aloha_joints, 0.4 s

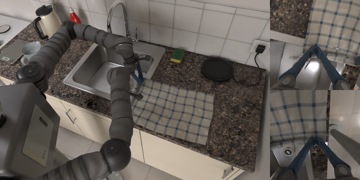R joints 90 -16 -94 77 -123 106 -97, 405 220 947, 2 -1 -100, -40 -92 0, 2. L joints 73 78 -75 115 -124 89 168, 495 392 951, 26 -10 -96, -40 -92 -1, 2. Camera 481 -324 1824, -2 60 -80, 99 -8 -8
[1.275, 1.353, -1.309, 2.006, -2.169, 1.549, 2.931, 0.02, 1.575, -0.278, -1.633, 1.339, -2.154, 1.842, -1.696, 0.02]

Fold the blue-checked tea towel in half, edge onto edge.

[1.234, 1.374, -1.323, 2.018, -2.173, 1.513, 2.937, 0.03, 1.529, -0.291, -1.647, 1.340, -2.159, 1.812, -1.660, 0.03]
